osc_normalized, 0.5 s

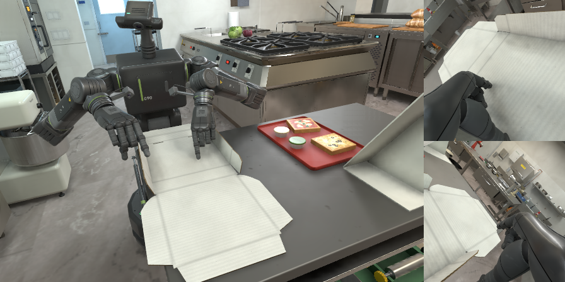R 700 -151 957, 39 10 -91, 80 46 39, 72, tips 15 -12 123, 15 106 124, 6 44 75, -10 40 66, -21 39 60. L 571 56 862, 0 -1 -100, -92 40 -1, 73, tips 15 14 123, 15 -105 124, 6 -43 74, -10 -40 66, -21 -39 60. Base. Camera 1316 -151 1279, -84 28 -46, 35 94 -6

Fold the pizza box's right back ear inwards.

[0.314, -0.054, 0.056, 0.132, -0.068, -0.108, -0.50, 0.000, 0.000, 0.000, 0.000, 0.000, 0.000, 0.000, 0.000, 0.000, 0.000, 0.000, 0.000, 0.000, 0.000, 0.000, 0.059, -0.003, -0.001, 0.003, 0.002, 0.004, -0.22, -0.003, -0.007, 0.001, 0.000, 0.000, 0.000, 0.000, 0.000, 0.000, 0.000, 0.000, 0.000, 0.000, 0.000, 0.000, 0.000, 0.000, 0.000]
